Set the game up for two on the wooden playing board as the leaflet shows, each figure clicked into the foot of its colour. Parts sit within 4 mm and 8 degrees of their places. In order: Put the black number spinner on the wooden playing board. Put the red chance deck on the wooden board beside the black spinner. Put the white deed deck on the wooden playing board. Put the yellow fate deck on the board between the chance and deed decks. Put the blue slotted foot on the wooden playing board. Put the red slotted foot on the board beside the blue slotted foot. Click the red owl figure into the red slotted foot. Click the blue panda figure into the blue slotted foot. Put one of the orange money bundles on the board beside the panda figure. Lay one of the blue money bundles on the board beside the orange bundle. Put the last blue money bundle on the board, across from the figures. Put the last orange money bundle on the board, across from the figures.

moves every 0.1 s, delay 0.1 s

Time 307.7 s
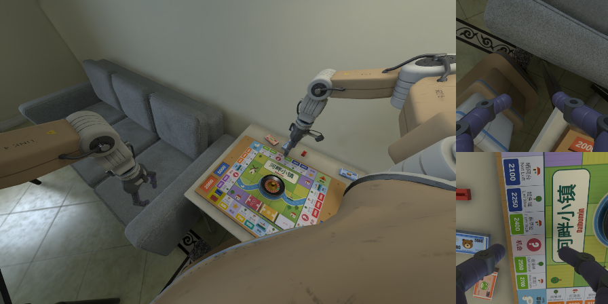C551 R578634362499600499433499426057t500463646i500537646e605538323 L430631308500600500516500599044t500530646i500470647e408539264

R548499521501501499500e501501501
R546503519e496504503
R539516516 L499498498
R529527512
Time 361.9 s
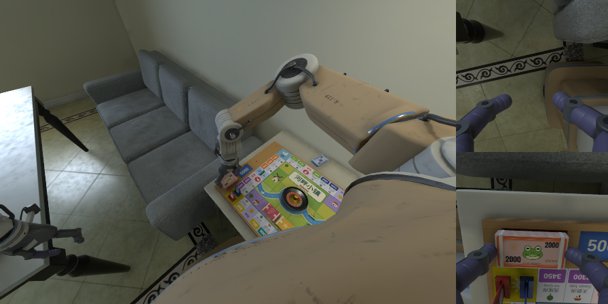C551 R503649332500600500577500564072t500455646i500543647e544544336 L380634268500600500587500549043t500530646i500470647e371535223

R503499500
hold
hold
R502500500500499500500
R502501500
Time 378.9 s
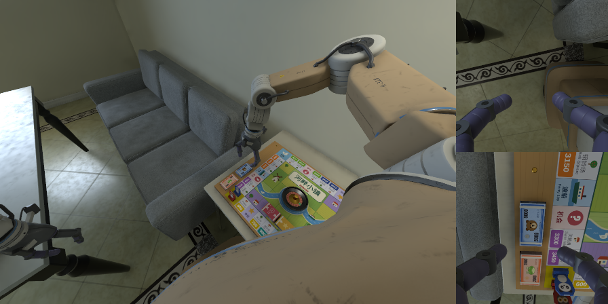C551 R522633347493600494564500423054t500465646i500535646e571535337 L380633268500600500587500549043t500530646i500470647e371535223

B499500497
B498500486
B495500471
B492501455
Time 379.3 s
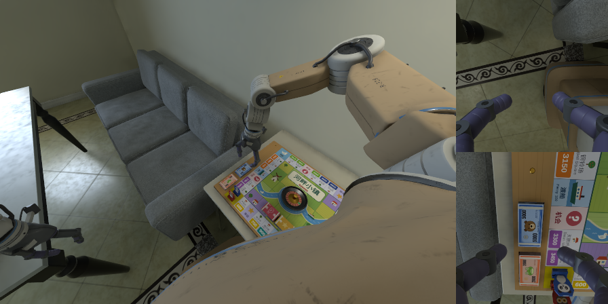C551 R522633347493600494564500423054t500465646i500535646e573535336 L380633268500600500587500549043t500530646i500470647e371535224

B489501443
B488501432
B487501427
B486501424
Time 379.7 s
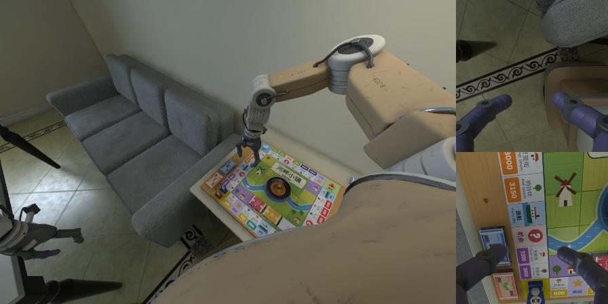C551 R522633347493600494564500423054t500465646i500535646e574535335 L380633268500600500587500549043t500530646i500470647e371535226

B487501428
B488501433
B490501441
B492500455
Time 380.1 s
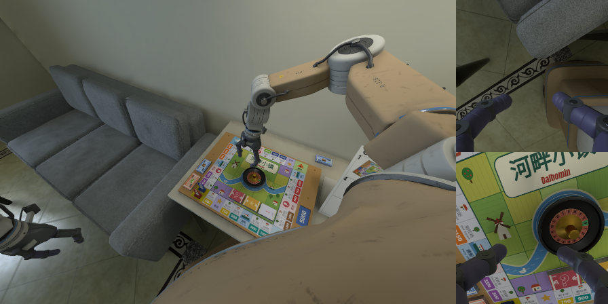C551 R521633347493600494564500423054t500465646i500535646e573535336 L380633268500600500587500549043t500530646i500470647e371535225

B495500470
B497500486
hold
hold
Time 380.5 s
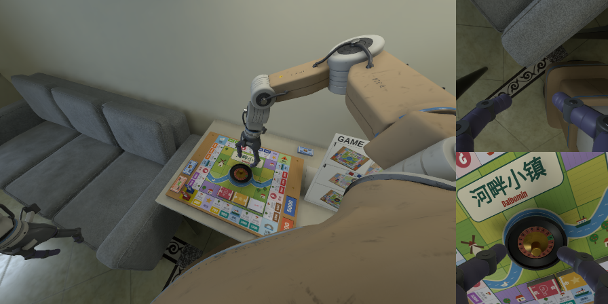C551 R521633347493600494564500423054t500465646i500535646e570535337 L380633268500600500587500549043t500530646i500470647e370535223

hold
hold
R523499507500507500500
R544499514500515500500
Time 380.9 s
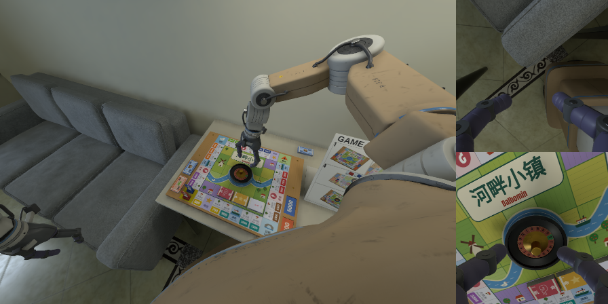C551 R522633347493600494564500423054t500465646i500535646e574535337 L380633268500600500587500549043t500530646i500470647e371535223

R555499518500518500500
R556499519500518500500
R554498518500518500500
R554498518500519500500
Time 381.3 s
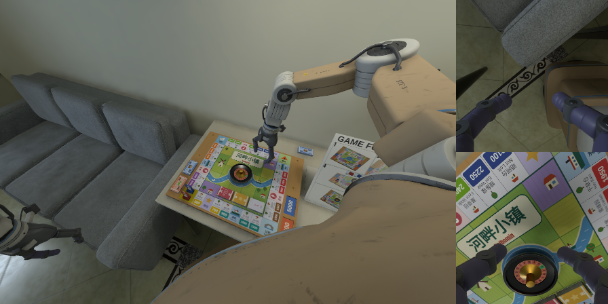C551 R544633355492600495542499409054t500465646i500535646e591536332 L380633268500600500587500549043t500530646i500470647e370535223

R554499518501518500500
R555499518501518499500
R553498517500518499500e517499489
R553498518500518499500
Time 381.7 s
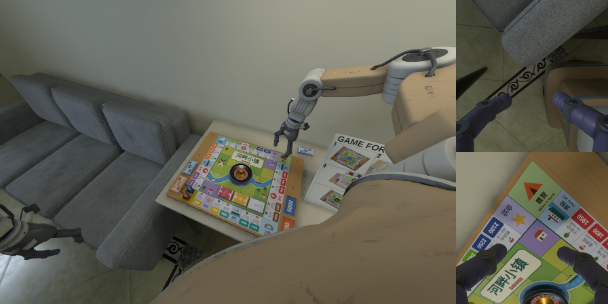C551 R566633362491600498517500402054t500465646i500535646e602537325 L380633268500600500587500549043t500530646i500470647e370535223

R553498519501518500500
R554499518501518499500
R552499517500518497500
R551502517499518495500
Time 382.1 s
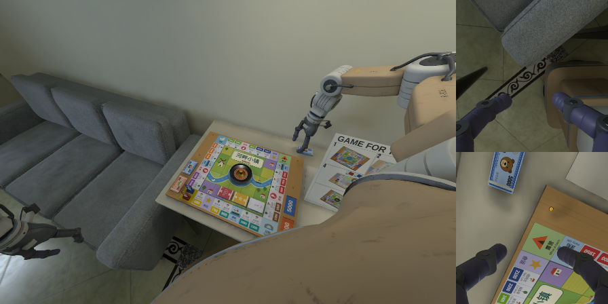C551 R588633370491600500491500400054t500465646i500535646e606538323 L380633268500600500587500549043t500530646i500470647e370535223

R542515514499518493500
R531529511499517493500
R517531506500511495500
R505523501
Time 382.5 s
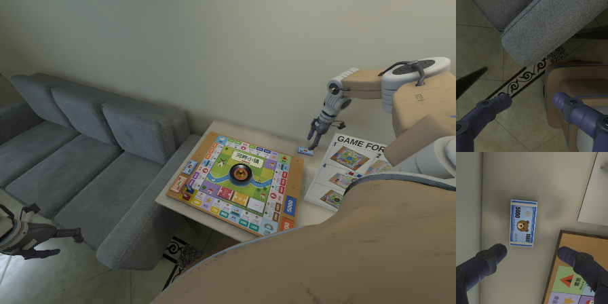C551 R605641376498600499467499406054t500465646i500535646e597546328 L380633268500600500587500549043t500530646i500470647e370535223

R500512498
R499503498
hold
hold
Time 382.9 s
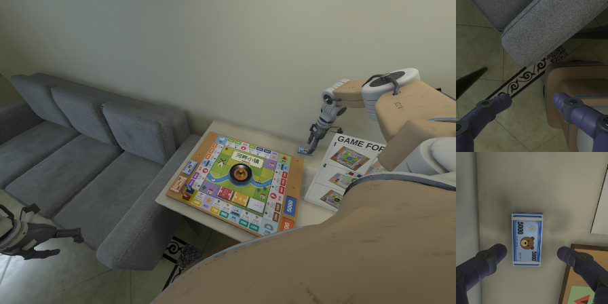C551 R606646376499600500466500406054t500465646i500535646e596548328 L380633268500600500587500549043t500530646i500470647e370535223

hold
hold
R499498498
R499497497
hold
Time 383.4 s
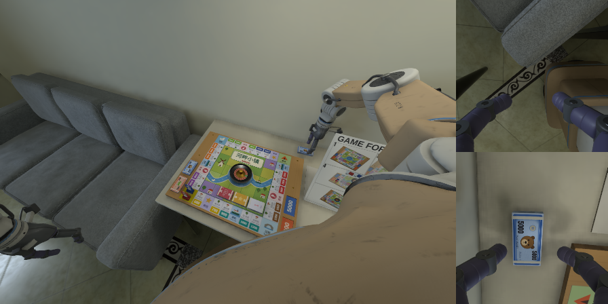C551 R606646376499600500466500406054t500465646i500535646e596548328 L380633268500600500587500549043t500530646i500470647e370535223

R499498498
hold
hold
R499508500
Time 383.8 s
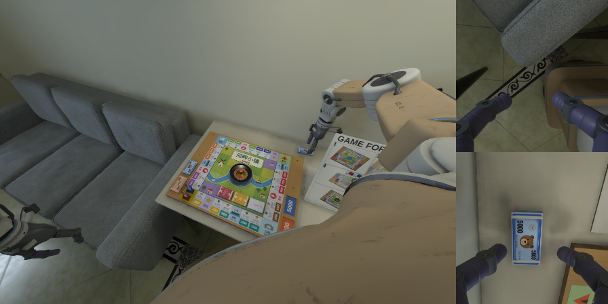C551 R605646376499600500466500406054t500465646i500535646e597548328 L380633268500600500587500549043t500530646i500470647e370535223

R499518501500499500500
R499520501
R499514500
R500506498
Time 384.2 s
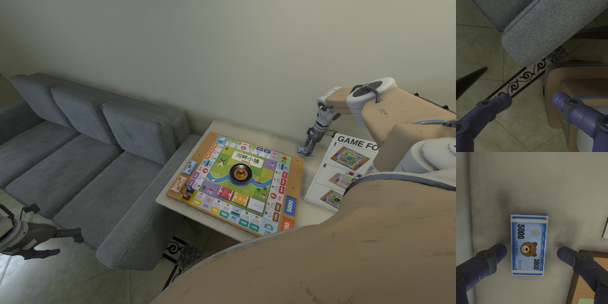C551 R605654377499600499467499406054t500465646i500535646e591555329 L380633268500600500587500549043t500530646i500470647e370535223

hold
R500498498
hold
hold
Rt500505500i500495500
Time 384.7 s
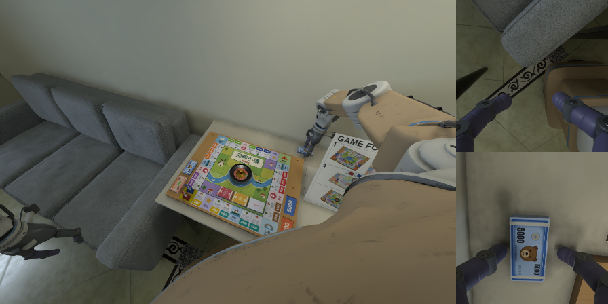C551 R605655377499600500467500406054t500465646i500535646e591556329 L380633268500600500587500549043t500530646i500470647e370535223

hold
Rt500505500i500495500
Rt500505500i500495500
Rt500505500i500495500
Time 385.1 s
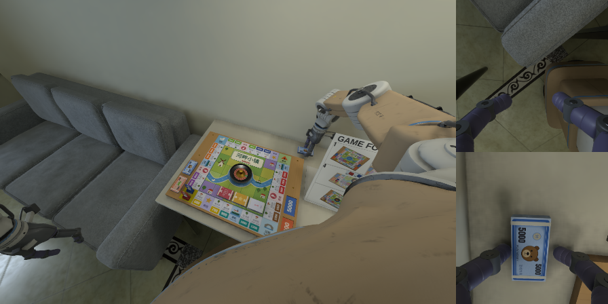C551 R605655377499600500467500406042t500471646i500530647e591556329 L380633268500600500587500549043t500530646i500470647e370535223

Rt500505500i500495500
Rt500505500i500495500
Rt500503499i500496499
Rt500507498i500489497
Rt500511496i500483495
R499497498
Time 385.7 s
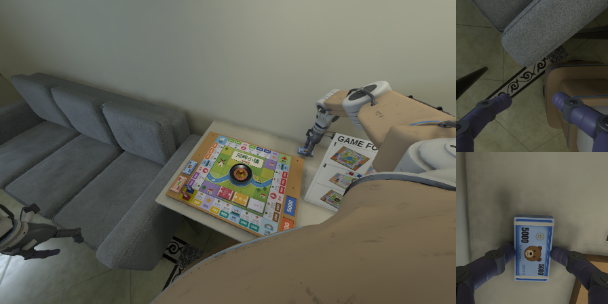C551 R605655377499600500467500406035t500475646i500526646e591556329 L380633268500600500587500549043t500530646i500470647e370535223

R499489498t500512497i500483495
R499479498t500511497
R497462497
R492452494
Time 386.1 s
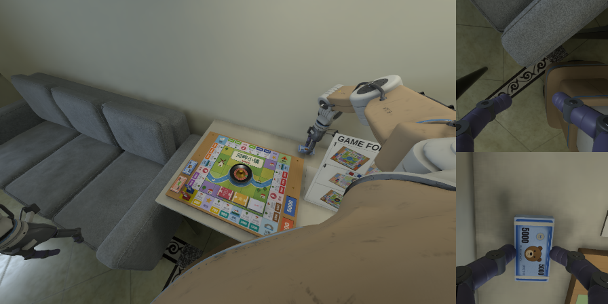C551 R605647377500600500467500406035t500475646i500526646e595549329 L380633268500600500587500549043t500530646i500470647e370535223

R478455488
R463466482
R453481479
R449492477
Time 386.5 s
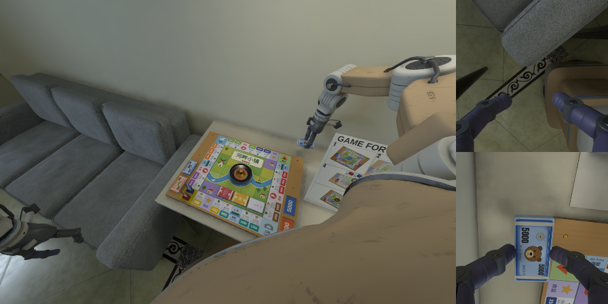C551 R592633372500600501467500406035t500475646i500526646e604539324 L380633268500600500587500549043t500530646i500470647e370535223

R447498477
R445499476
R446498476
R447498476
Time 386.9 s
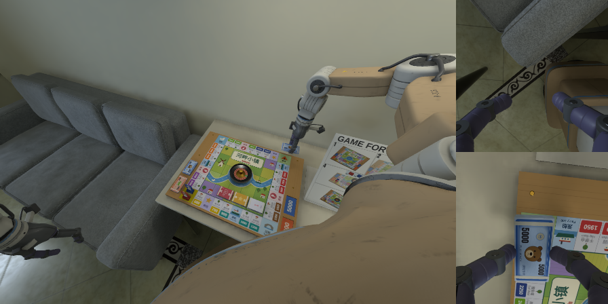C551 R570633363500600500467500406035t500475646i500526646e601539326 L380633268500600500587500549043t500530646i500470647e370535223

R447499476e475498514
R446499476
R446498477
R448498477
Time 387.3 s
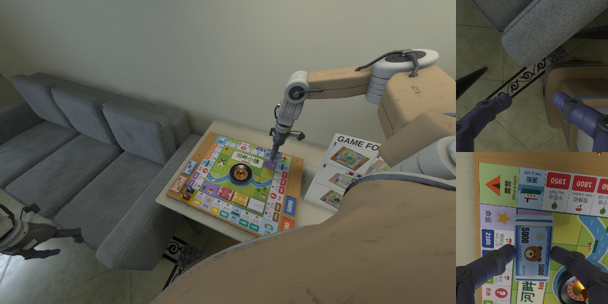C551 R547633354500600500467500406035t500475646i500526646e590539332 L380633268500600500587500549043t500530646i500470647e370535223

R448498477
R447499476
R448499476
R448498477e452501506
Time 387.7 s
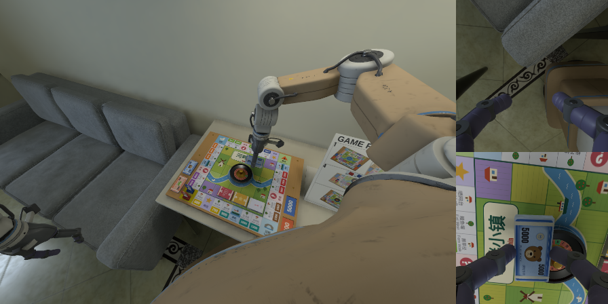C551 R526633345500600500467500406035t500475646i500526646e574541337 L380633268500600500587500549043t500530646i500470647e371535223

R446498477e448501503
R450498479e450502500
R469499485
hold
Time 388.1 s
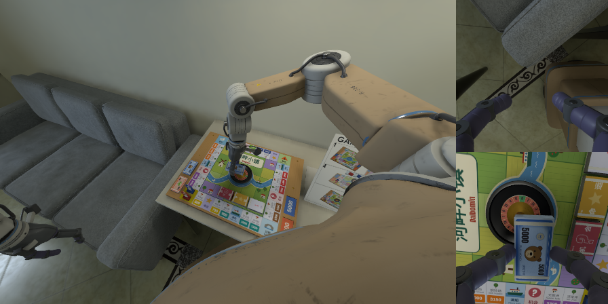C551 R507633337500600500467500406035t500475646i500526646e556541338 L381633268500600500587500549043t500530646i500470647e371535223

hold
hold
hold
hold
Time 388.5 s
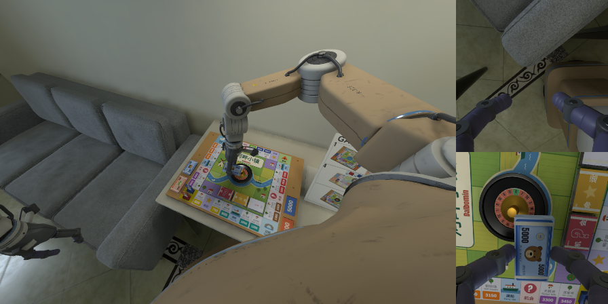C551 R507633337500600500467500406035t500475646i500526646e555541338 L380633268500600500587500549043t500530646i500470647e371535223

R501499500
R502500501
hold
hold
hold
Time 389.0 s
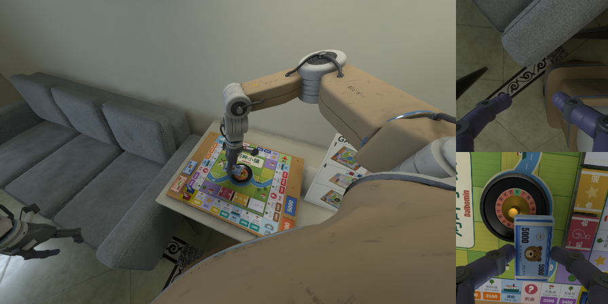C551 R507633337500600500467500406035t500475646i500526646e556541338 L380633268500600500587500549043t500530646i500470647e371535223

B499501499
B496506495
B490516488
B483526481
B478535475
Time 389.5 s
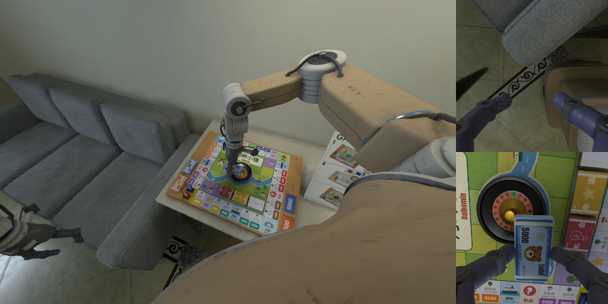C551 R507633337499600499467499406035t500475646i500526646e555541334 L380633267500600499587500549043t500530646i500470647e369534221

B474542471
B471548467
B469550465
B470549465
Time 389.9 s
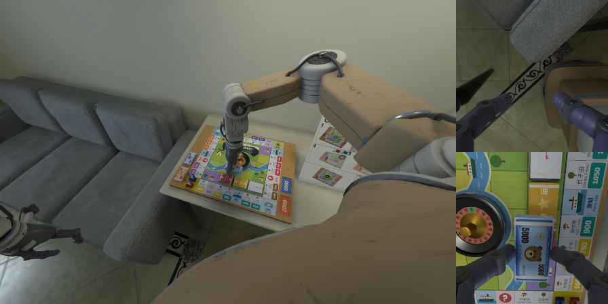C551 R507633337499600500467500406035t500475646i500526646e556541335 L380633268500600500587500549043t500530646i500470647e369534222

B471548466
B474543470
R501499500 B478535476
B483526482
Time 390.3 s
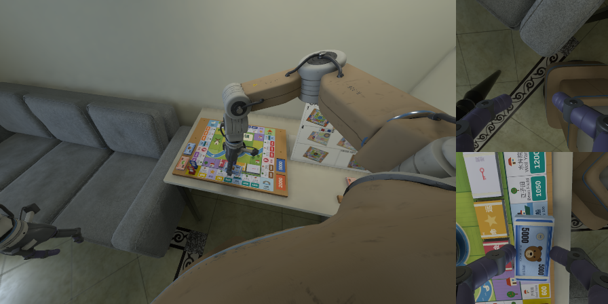C551 R507633338500600500467500406035t500475646i500526646e556541336 L380633268500600500587500549043t500530646i500470647e370535223

B489516488
hold
hold
hold
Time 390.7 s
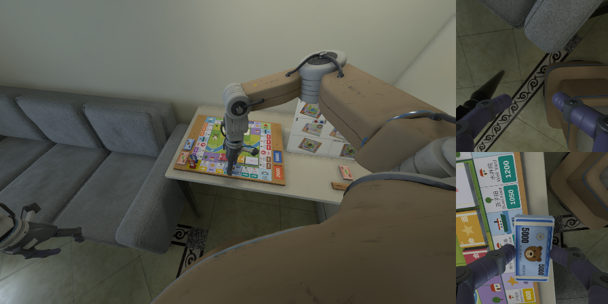C551 R507633338500600500467500406035t500475646i500526646e556541339 L381633269500600500587500549043t500530646i500470647e371535224

hold
hold
hold
hold
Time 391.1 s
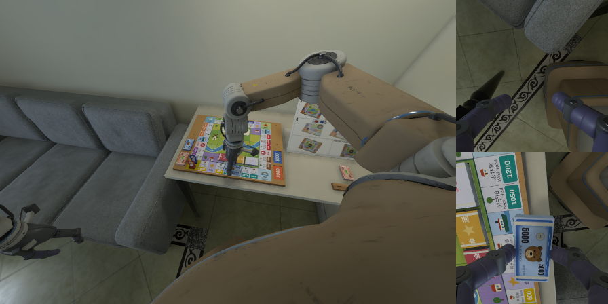C551 R507633337499600500467500406035t500475646i500526646e556541338 L380633268500600500587500549043t500530646i500470647e371535223

hold
R522499510500513500500
R543499521500526500500
R555499527500533500500
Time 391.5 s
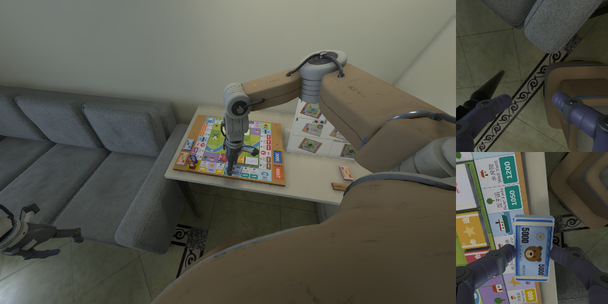C551 R513633340500600500456500410035t500475646i500526646e564542338 L381633268500600500587500549043t500530646i500470647e371535223

R554499526500532500500
R554498526500533500500
R552498526500532500500
R552499526500532500500
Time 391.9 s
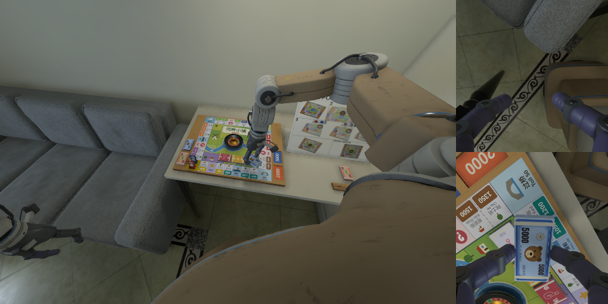C551 R534633351499600500420499440035t500475646i500526646e583542335 L380633268500600500587500549043t500530646i500470647e370535223

R552500526501532499500e528497490
R552501526501532499500
R550505525500533500500
R540521519500532500500
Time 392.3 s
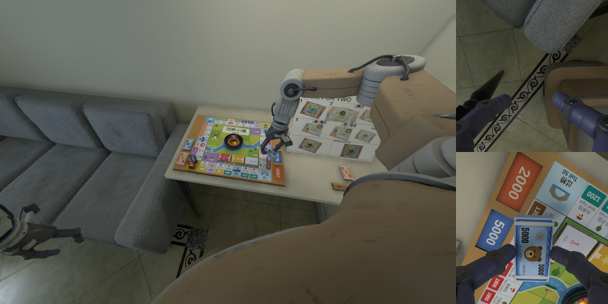C551 R556634362499600500402499482035t500475646i500526646e594542330 L380633268500600500587500549043t500530646i500470647e370535223

R530536514501531499500
R515536507501519499500
R504525502
R499512499501501500500
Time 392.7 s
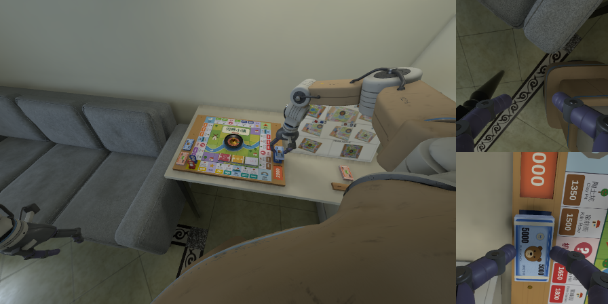C551 R567647367500600500402500518035t500475646i500526646e593549330 L380633268500600500587500549043t500530646i500470647e370535223

hold
hold
hold
hold
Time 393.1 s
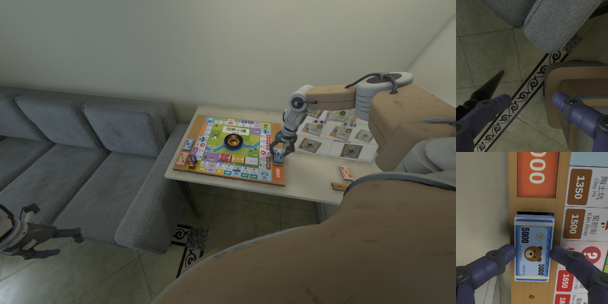C551 R566649367500600500402500518035t500475646i500526646e593549330 L380633268500600500587500549043t500530646i500470647e370535223

hold
R498498498
hold
R499498498
hold
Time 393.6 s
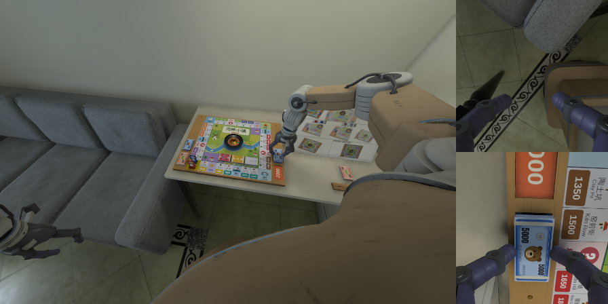C551 R566649367500600500402500518035t500475646i500526646e593549330 L380633268500600500587500549043t500530646i500470647e370535223

R500498498
hold
R500499499
R500501499
R500502499
R500503499
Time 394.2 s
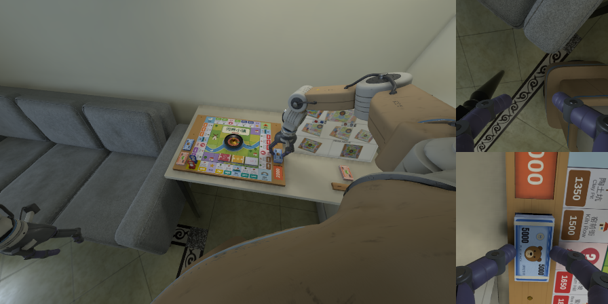C551 R566650367500600500402500518035t500475646i500526646e592550330 L380633268500600500587500549043t500530646i500470647e370535223

R500503499
R500503499
R500501499
hold
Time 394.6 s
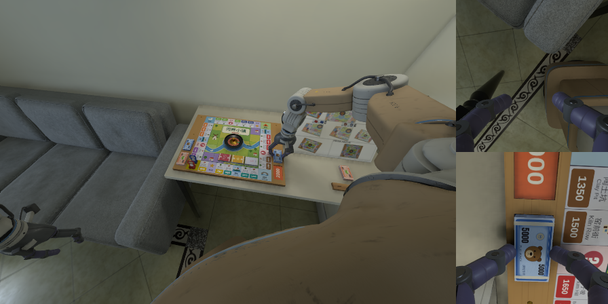C551 R566652367500600500402500518035t500475646i500526646e592551330 L380633268500600500587500549043t500530646i500470647e370535223

hold
Rt500507498i500489497
Rt500501500i500498500
Rt500498500i500502500
Rt500496500i500504500
Rt500492500i500508500
Rt500492500i500508500
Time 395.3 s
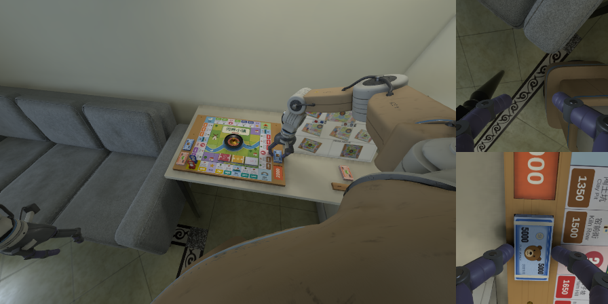C551 R566652367500600500402500518044t500470646i500531647e592551330 L380633268500600500587500549043t500530646i500470647e370535223

hold
hold
Ri500501500
hold
R500495499
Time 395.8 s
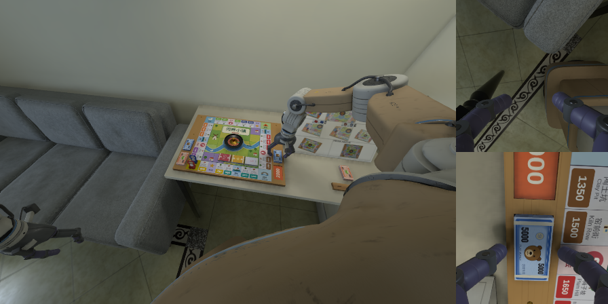C551 R566652367500600500402500518055t500464646i500536647e592551330 L380633268500600500587500549043t500530646i500470647e370535223

R500487499
R503475498i500499500
R508461496
R518456493
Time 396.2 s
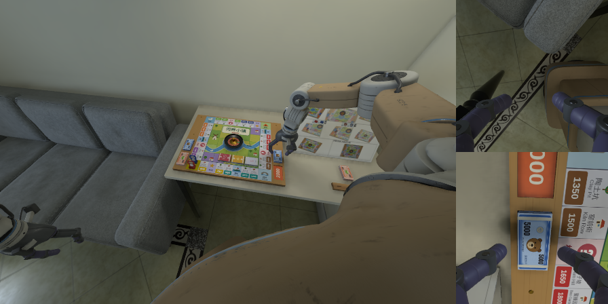C551 R567643367500600501402500518054t500464646i500535647e596546329 L380633268500600500587500549043t500530646i500470647e370534223

R534465488
R547481484
R554491483
R555496483500499500500
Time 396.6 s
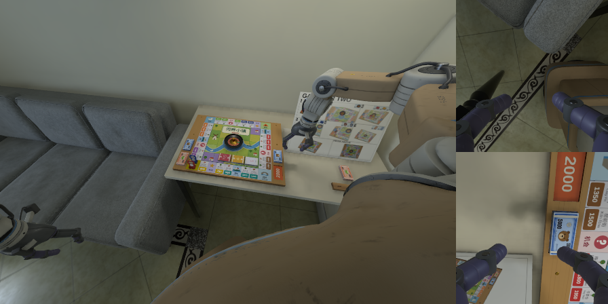C551 R584633362500600501402500518054t500464646i500535647e610541319 L380633268500600500587500549043t500530646i500470647e370535223

R555499482
R556499482
R556498482
R555498482
